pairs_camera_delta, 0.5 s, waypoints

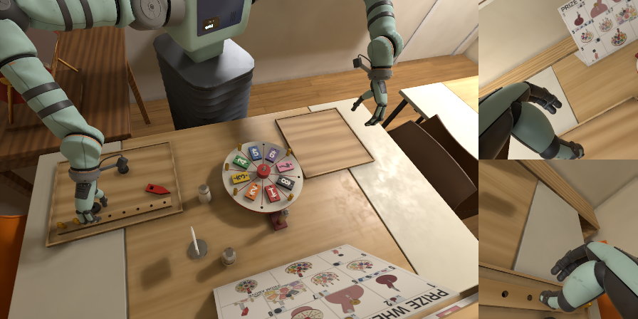R -381 142 621, -6 55 83, -19 81 -55, 26, tips 13 20 104, 17 59 105, 3 59 105. L 401 -144 743, -33 62 71, -40 -78 49, 57, tips 13 -4 104, 18 -74 105, 4 -74 105. Base. Camera 706, 7 -55 -83

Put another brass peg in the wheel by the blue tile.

R: position x=-40 y=+4 z=-1 rotation rx=-0.3 ry=+1.8 rz=+3.0 thumb thumb_x=+0 thumb_y=+0 thumb_z=+0 middle middle_x=+0 middle_y=+0 middle_z=+0 | L: position x=+0 y=+0 z=+0 grip=+1 thumb thumb_x=+0 thumb_y=+0 thumb_z=+0 index index_x=+0 index_y=+0 index_z=+0 middle middle_x=+0 middle_y=+0 middle_z=+0 | base forward=+0 left=+0 turn_left=+0.0
